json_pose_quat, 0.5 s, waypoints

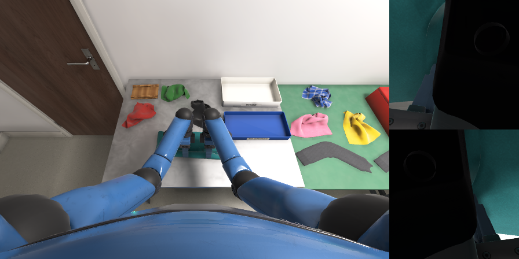R 441 -70 33, -35 1 -94, 94 -2 -35, 40. L 443 45 31, -35 1 -94, -94 2 35, 40. Base. Head 0 60. Camera 98 0 865, 50 0 -87, 0 -100 0
{"right": {"position": [0.441, -0.070, 0.033], "rotation": [0.128, -0.703, -0.688, 0.124], "gripper": 0.040}, "left": {"position": [0.443, 0.045, 0.031], "rotation": [0.125, 0.688, -0.704, -0.127], "gripper": 0.040}, "base": [0.000, 0.000, 0.000], "head": [-0.001, 1.050]}

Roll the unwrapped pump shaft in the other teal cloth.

{"right": {"position": [0.445, -0.090, 0.069], "rotation": [0.072, -0.712, -0.695, 0.070], "gripper": 0.039}, "left": {"position": [0.450, 0.043, 0.061], "rotation": [0.058, 0.688, -0.721, -0.057], "gripper": 0.045}}
